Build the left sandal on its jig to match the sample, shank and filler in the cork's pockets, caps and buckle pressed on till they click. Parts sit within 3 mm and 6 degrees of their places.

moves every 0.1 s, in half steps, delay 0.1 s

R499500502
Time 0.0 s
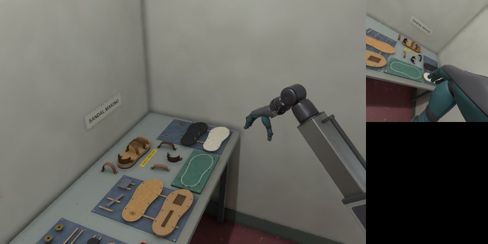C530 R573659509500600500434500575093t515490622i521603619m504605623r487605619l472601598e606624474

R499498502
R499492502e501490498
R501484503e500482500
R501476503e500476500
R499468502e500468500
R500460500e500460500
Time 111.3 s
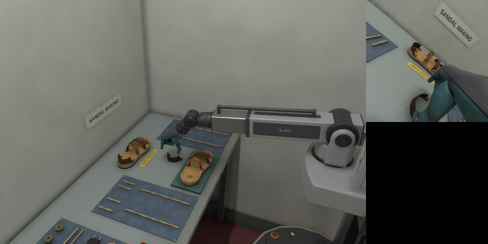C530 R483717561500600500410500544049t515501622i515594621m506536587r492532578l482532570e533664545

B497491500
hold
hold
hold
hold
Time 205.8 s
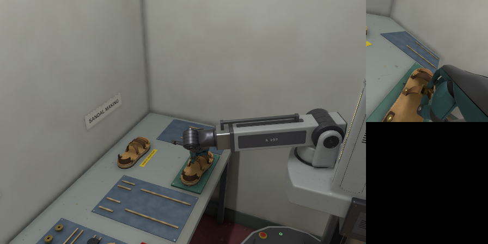C530 R513715536499600507542495590005t518529605i518565605m507532570r492529565l483531556e530662505

R499500502i500501500r499500500
Rt500498500i500502500r500500499
Rt500497500i499503500m500500503r500500502l500500502
Rt499495500i499505500m500502509r500500505l499500505
Rm500503513r500499506l499500507
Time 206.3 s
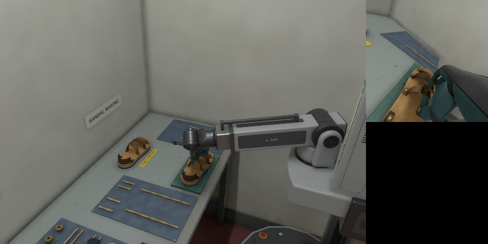C530 R513714536499600507542494590009t518526604i517568605m507532573r492529567l483531558e530663504

Rm499503512r500502508l500500509
Rr500502508l500501507
Rm500501504
Rm500501503l500501502
R499498502l500501504
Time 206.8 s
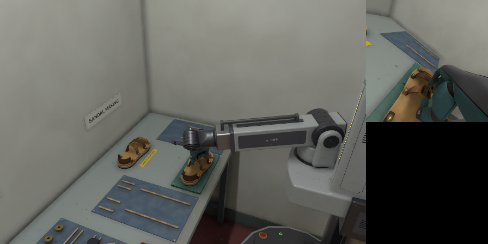C530 R513714536499600507542494590015t517524604i517571605m506535585r492531577l482532567e530663504

R499494502m500501502r500501501
R499492502l500500503
R499486504496500499500
R499480504494500500500
R499474504492500499500
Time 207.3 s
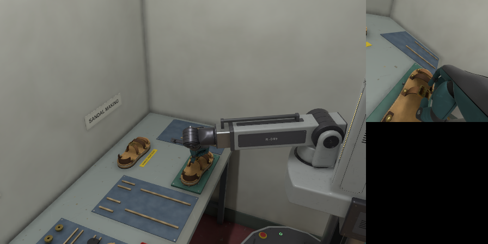C530 R513712536499600505542496591015t517524604i517571605m506536587r492532579l482532571e530661505

R500474504490500498500
R499482504
R499494502498500499500
hold
hold
hold
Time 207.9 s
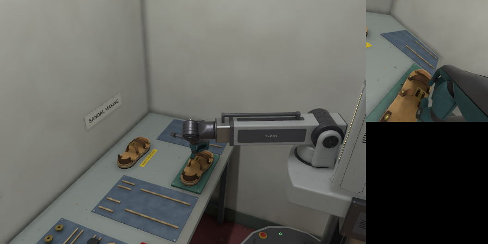C530 R513707536500600500542500591015t517524604i517571605m506536587r492532579l482532571e530655507

hold
R499500504
hold
R499500504
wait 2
Rt501501500i500501501
Rt513507503i500507504m499503506r499500501
Rt536524501i499527508m498525528r498506515l499501502
Rt547542491i503551500m496572534r493546539l492519525
Rt538556477i506558485m498598512r492585530l482556530
Rt511558469i508540483m500589485r493596503l478579511
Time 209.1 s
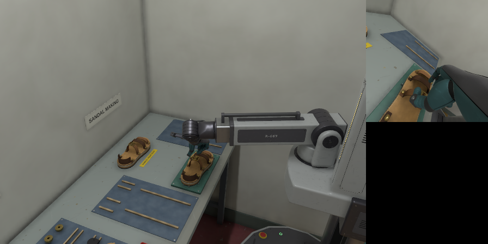C530 R513707536500600500542500591027t558551604i517608612m504577621r488552608l480540585e530655507

Rt495542473i508518488l484566492
Rt493522484i505505496m501512492l494530488
Rt492505499i499492508m500495504r500509492l500508494
Rt494487510i492465523m499462521r501487509l501497503
Rt485472515i491435526m500418510r503439517l505471513
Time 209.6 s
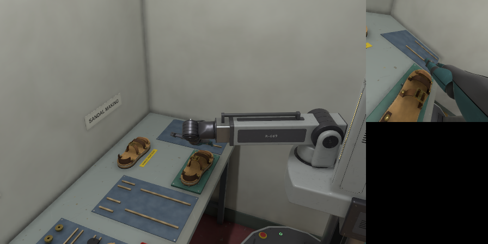C530 R513707536500600500542500591021t561600576i525632601m504640606r483636599l460612589e530655507

Rt475459508i495426514m502405484r506409498l513436504
Rt466457496i499445502m503430471r507415473l517428482
Rt475471494l513448470
Rt485482496
Rt494495496i501496499m500496492r502495492
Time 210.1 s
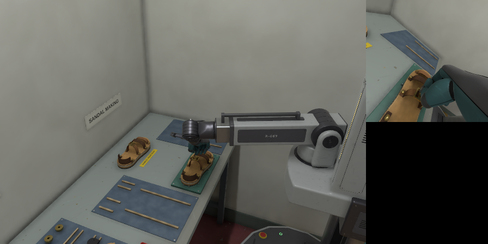C530 R513707536500600500542500591000t528552585i517554621m506541596r489537591l475537583e530655507

Rt498498498i500498499m500497493r501497493l502499496
Rt499499497i500498499r501498494
Rt499499499
Rt499499499i500498499r500500498
R499502502500504500500i500497499
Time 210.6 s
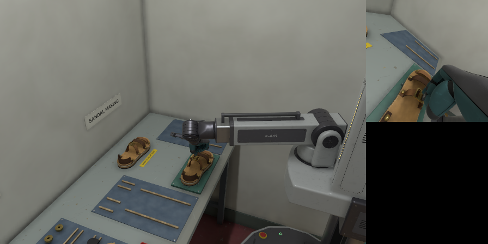C530 R513707536500600500542500591000t522545580i518550619m506537588r491531579l480532571e530655507

R499502502500518500500
R499504502498530499500
R499512502498524499500
R499518502
R499522502
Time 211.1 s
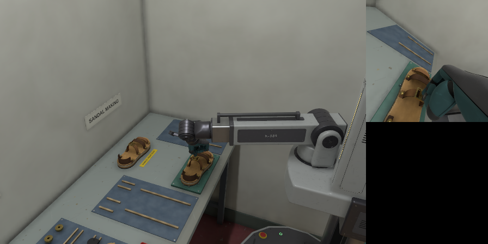C530 R513709536500600499556501583000t522545580i518547618m506537588r491531578l480532571e525656509

R499522502
R497524501
R495528502i499506503
R495526502i498510505
R497516503i498511505
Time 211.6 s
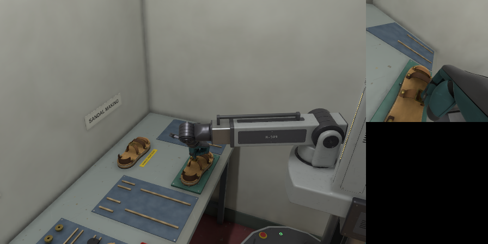C530 R513712536499600499557501582000t521544580i520539614m506537588r491531578l480532571e525659509

R497500501
R500484500i498513505
R517478496501504498500i498512504
R535484487501510498500i499507502
R540514485500516500500i499500500
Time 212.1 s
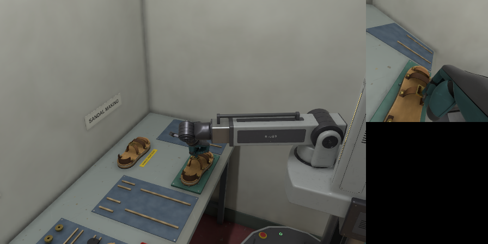C530 R514709535500600500558501582000t521544580i518551620m506537587r491531578l480532571e527657508

R537544486500518500500i500497499
R522554491498516499500
R504550500498514499500
R497538503
R497526503
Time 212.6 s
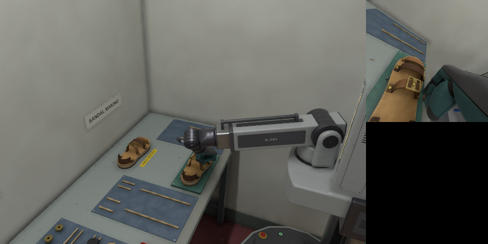C530 R522719532499600500569501572000t521544580i518550619m506537587r491531578l480532571e530665507

R497522503
R499524504
R497524501500500500500i500498500
R496528500i500499500
R494530498
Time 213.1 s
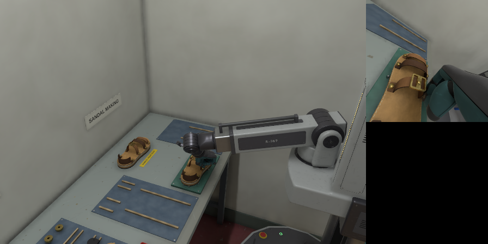C530 R522723533500600500570500571000t521544580i518548619m506537587r491531578l480532571e530668508

R493528497i500502501
hold
Ri499504501
R491524496
R493508497i499504501
R491488495i499504501
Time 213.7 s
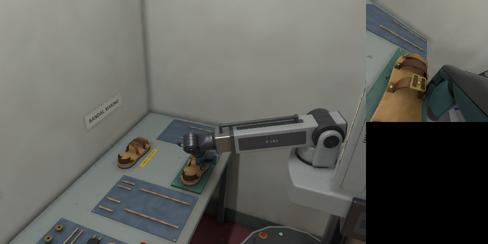C530 R522723533500600500570500571000t521544580i518549619m506537587r491531578l480532571e529669508

R486474475498490499500
R479470454500480500500
R475488442500478500500i500499500
R475508442498480499500i500498499
R484518464498486499500
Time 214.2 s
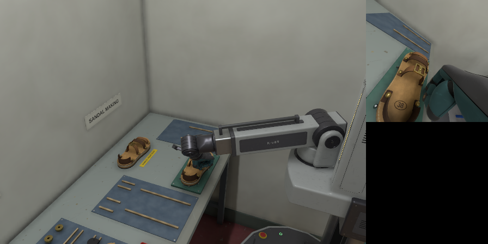C530 R517719522500600500560500580000t521544580i517551620m506537587r491531578l480532571e528665499

R493520489
R499522502i500499500
R500524504i500500501
R499528502i500503501
R496532499i499503501
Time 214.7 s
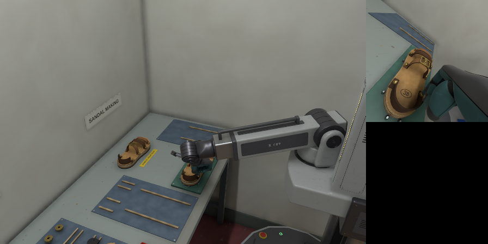C530 R516723519500600501557500582000t521544580i519545618m506537587r491531578l480532571e527668495

R494532498
R493530497i499506502
R493512495i499506502
R491490496498496499500
R483466506498482499500i499505502
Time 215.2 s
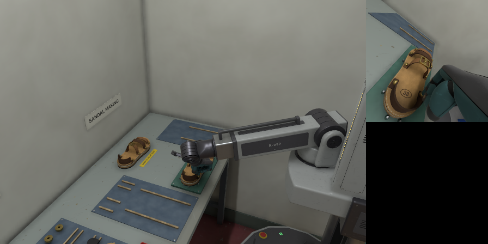C530 R515722519500600500556500583000t521544580i518549619m506537587r491531578l480532571e527667494

R470448517500466500500i500501501
R447460527500456500500i500499500
R427486535500450500500
R434518533500452500500
R455540524499460502500
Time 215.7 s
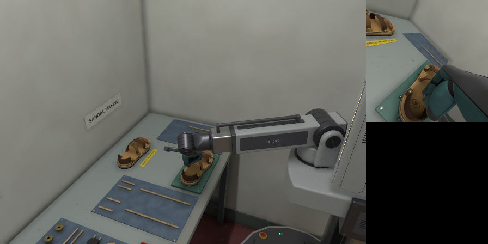C530 R501716525501600499519500598000t521544580i518550619m506537587r491531578l480532571e524662498

R478538513501476503500
R494528504
R499524502
R499526502
R499524504
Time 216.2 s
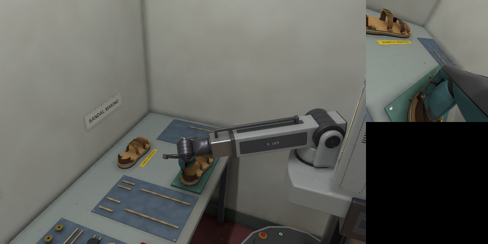C530 R498723527500600500508500600000t521545580i518549619m506537587r491531578l480532571e524669499

R499526504
R499526502
R499522502
R499506502501500498500
R499488502501496498500i500501500
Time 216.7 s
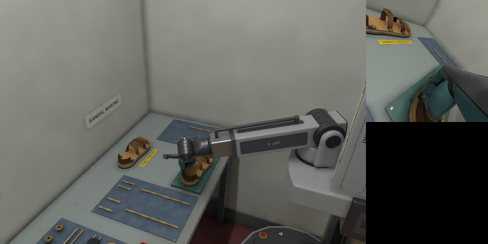C530 R498724527500600499508501600000t521545580i518549619m506537587r491531578l480532571e524668499

R501480503503480499500t499501500
R503478503502462501500
R502482505502450501500i500499500
R497486507500446500500i500499500
R483486511500446500500
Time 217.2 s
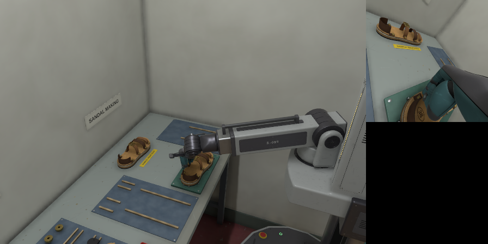C530 R498719527501600500472501596000t521545580i518549619m506537587r491531578l480532571e534664501

R469488514499448502500
R463490518499448502500
R464492523499446502500
R469496525499446502500
R478498526500448500500
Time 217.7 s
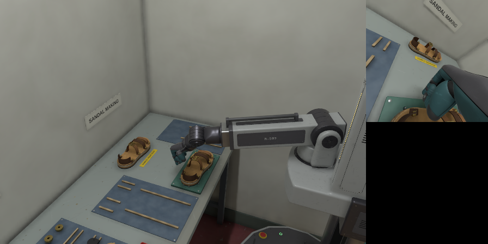C530 R490716532501600500432501573000t521545580i518549619m506537587r491531578l480532571e536662509

R486500527500448500500
R491500529499446502500
R500500528499446502500
R509500527500448500500
R517502523500448500500
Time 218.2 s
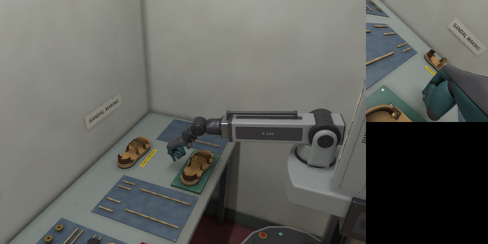C530 R489716539501600501403501525000t521545580i518549619m506537587r491531578l480532571e540662528

R523502519500446500500
R529502515500446500500
R534502511500446500500
R538504506498446499500
R540506502498446499500
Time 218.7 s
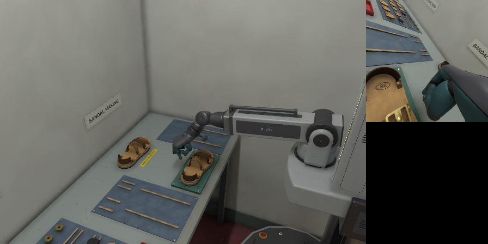C530 R497716542500600501403500475000t521545580i518549619m506537587r491531578l480532571e545662541

R534510500500446500500
R525512503501446498500
R511514504501448498500
R503516503499452497500
R501518503499470497500
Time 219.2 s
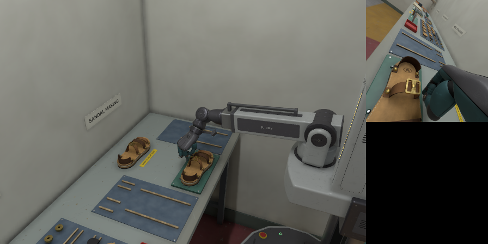C530 R503720542499600501427500431000t521545580i518549619m506537587r491531578l480532571e542665551

R502522501
R502524501
R500524500
R499526502i500501500
R501532503
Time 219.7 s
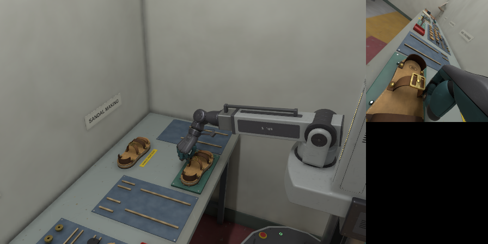C530 R503723541499600500430499429000t521545580i518547618m506537587r491531578l480532571e541668552

R502534505i499503501
Ri499505502
hold
Ri499506502
R504530506i499507502
R504512506i499508502
R504494506
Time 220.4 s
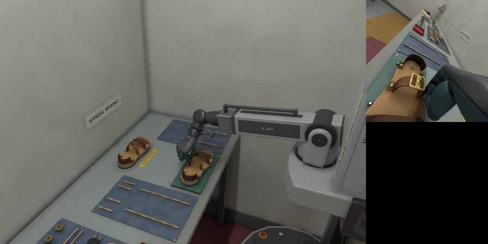C530 R503723541500600499430499429000t521545580i518547618m506537587r491531578l480532571e541668552

R504476512502496501500i499507502
R506462524502490501500i499502501
R512472547500484500500i500497499
R515488568500482500500
R514510561501484498500i501496499
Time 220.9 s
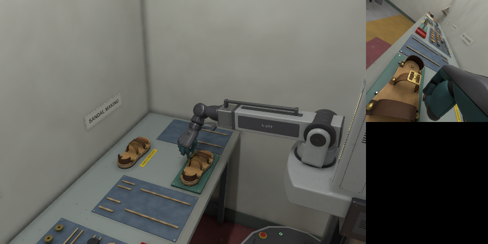C530 R505717547500600500435500424000t521545580i517553620m506537587r491531578l480532571e541663557

R509526540501486498500
R504528517
R502524505
R500524500
R500524500
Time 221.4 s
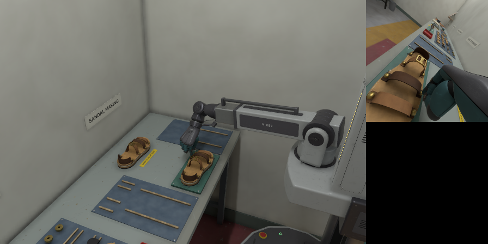C530 R508722556500600500443500418000t521545580i518549619m506537587r491531578l480532571e540668566

R499526502
R499530504i499503501
R500532504
R502528507i499505502
R502510507i499506502
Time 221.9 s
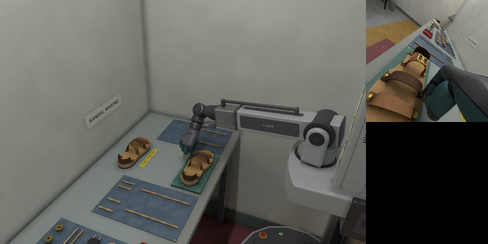C530 R508723555500600500443500418000t521545580i518545618m506537587r491531578l480532571e540669566

R503492510503498499500i499507502
R509478521502490501500i499506502
R519470535500482500500i499502501
R523486543500478500500i500499500
R523508543500478500500i500497499
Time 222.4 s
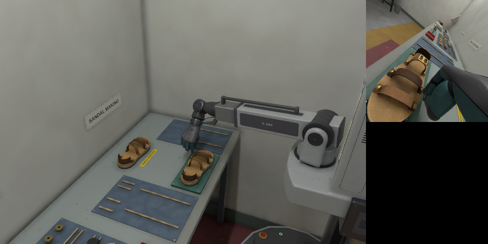C530 R511718561500600501451500413000t521545580i517552620m506537587r491531578l480532571e540665573

R514520526
R505522508
R502522501
R500522500
R499526502501498498500
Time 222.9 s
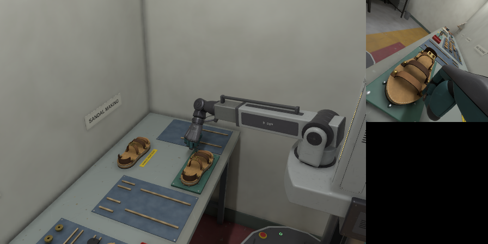C530 R514723565499600500458500409000t521545580i518549619m506537587r491531578l480532571e541668576

R500532504i500501500
R500532504
R502530507i500502501
R504512508
R506490507
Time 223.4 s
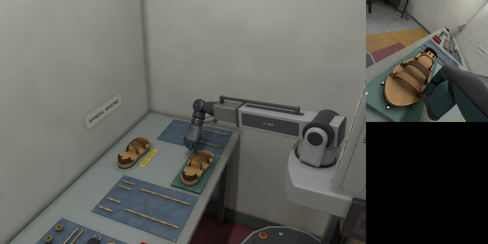C530 R513723565500600500459500409000t521545580i518547618m506537587r491531578l480532571e540668576

R518468498502496501500i499503501
R537450486499490502500
R569460470500484500500i500501500
R592486460501482498500
R579518466500482500500i500499500
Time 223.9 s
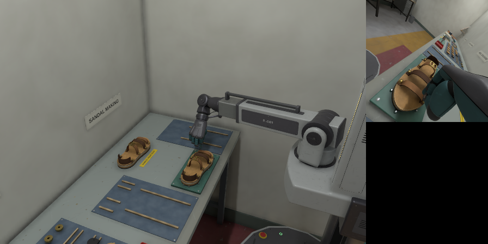C530 R525715561500600501467501406000t521545580i518550619m506537587r491531578l480532571e552661570

R549540478498486499500i500499500
R520540492499492497500
R504528501
R497524501
R497524501
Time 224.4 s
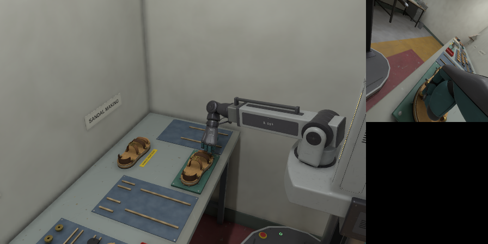C530 R535722556500600500475500403000t521545580i518549619m506537587r491531578l480532571e556668567

R497526503i500501500
R498530506i499503501
R500530506i499505502
R499528508
R499510508i499507502
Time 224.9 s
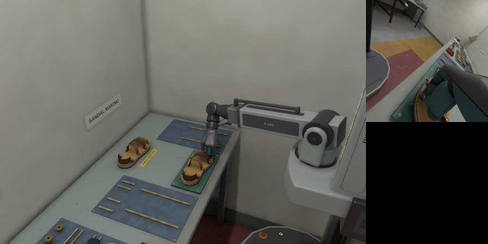C530 R534723555500600500475500403000t521545580i519545618m506537587r491531578l480532571e555668567

R498490506i499507503
R492470486500492500500i499507502
R488458463500482500500i500502501
R486486452500478500500i500499500
R483518455500478500500i500497499
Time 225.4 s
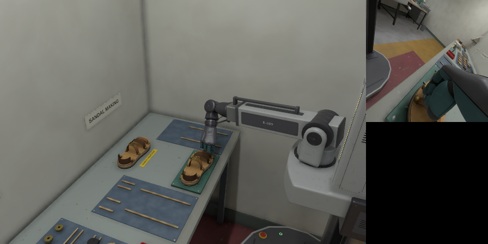C530 R532717551500600501484501401000t521545580i518553620m506537587r491531578l480532571e551663562

R486528474500486500500
R494524493
R497522501
R497524503
R499524504i500499500
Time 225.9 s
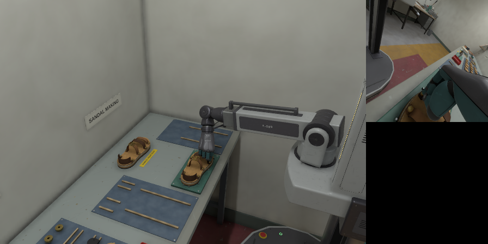C530 R530723545500600501492501400000t521545580i518549619m506537587r491531578l480532571e548668559

R498530506
hold
R498526510i499504502
R498510510i499505502
R499494508i499506502
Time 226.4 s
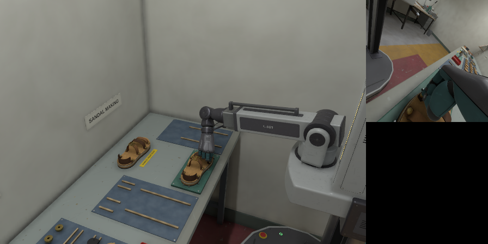C530 R530723545500600500493500400000t521545580i518546618m506537587r491531578l480532571e548668559

R500492506
hold
R500496500i500499500
hold
Ri500498499
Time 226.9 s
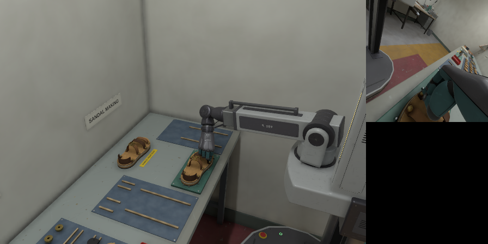C530 R530722546500600501492501400000t521545580i517551620m506537587r491531578l480532571e548667559

hold
R499490502500504500500
R499472502500510500500i500499500
R493452502498522499500i500500501
R481436499498536499500
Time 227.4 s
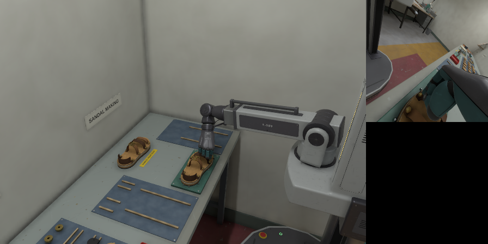C530 R530717546500600501486501401000t521545580i518549619m506537587r491531578l480532571e550662559

R463432497500544500500
R445436494499546502500
R432442494499548502500
R426448494500548500500
R424452493499548502500
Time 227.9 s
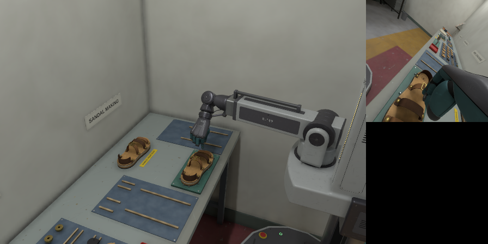C530 R517699544501600501447501415000t521545580i518550619m506537587r491531578l480532571e547648555

R424456493499546502500
R434464494499540502500
R448474496499532502500
R469486497499520502500
R485494499
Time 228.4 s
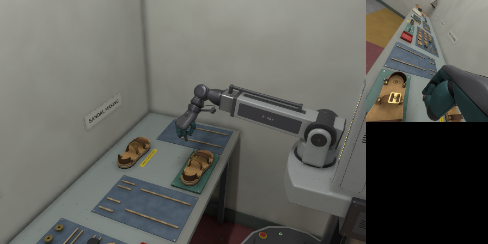C530 R500690543501600500420501440000t521545580i518550619m506537587r491531578l480532571e541641550

hold
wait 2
Rt500500502i500502501m500499500
Rt499498514i499516504m500504508r500501506l500500501
Rt496479535i499532504m498524528r498511526l499503512
Rt495458539i502543501m498545534r497534541l494526531
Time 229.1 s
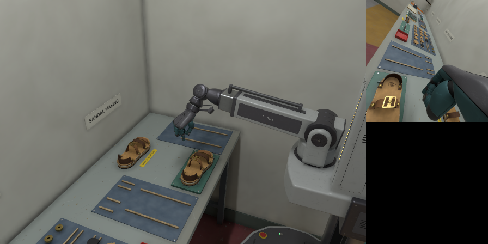C530 R499689543500600500419500441000t521545588i517558622m506538592r491532581l480532572e541641550

Rt495447527i504539496m498556526r494561536l490552531
Rt497462510m500547510r497562518l492563515
Rt499479501m500529501r501540503l497547499
Rr501520497l501521495
Rl501507497
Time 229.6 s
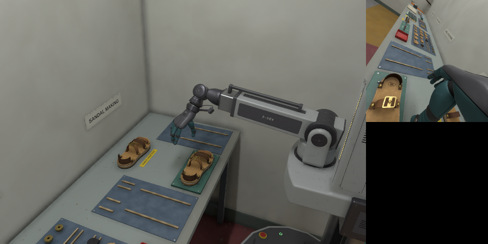C530 R499689543500600500419500441093t515492622i521603619m504602623r487600621l471597601e541641550

Rm500501500r500505498
Ri499500500m500486501r500497501l501500500
Ri497500500m500461494r500467501l501484505
Ri496500500m502440475r502440485l505458502
Ri496500500m502448466r504435461l508440482
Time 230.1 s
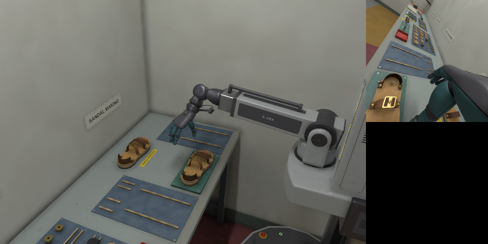C530 R499689543500600500419500441087t515489622i519603619m504580622r487587623l473591603e541641550

Rm502471475l508450470
Rr501483470
Rm501496492r501497491l503493484
Rr500499497l502498493
R491508496500510500500t500504500i500497501r501499497l502499495
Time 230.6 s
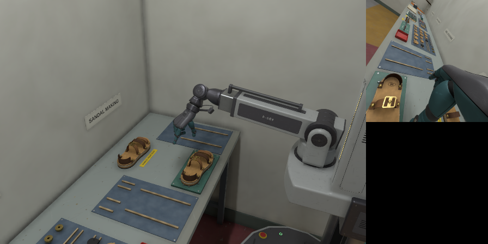C530 R499689543500600500419500441066t515490622i516603619m506538590r491532581l480534575e541641550

R478520485500528500500t500508500i500494502
R468532477500542500500t499510500i499491503
R461540473500550500500t499510499i499490502
R458544469500554500500t500509497i499490497
R458546469499554502500t500511491i500490492
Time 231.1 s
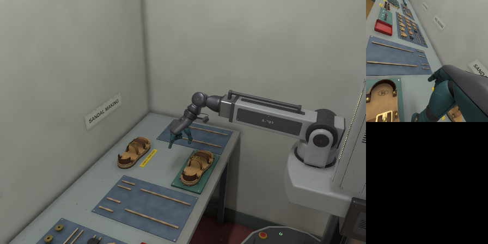C530 R492696538501600500406501467051t515500622i515595621m507537587r492531579l482533571e539646541

R465546474499550502500t501511487i501490486
R475544482499544502500t501509488i502490487
R485532490501532503500t501509491i501490491
R494516498502514501500t501509494i501490496
Rt501510496i501490499
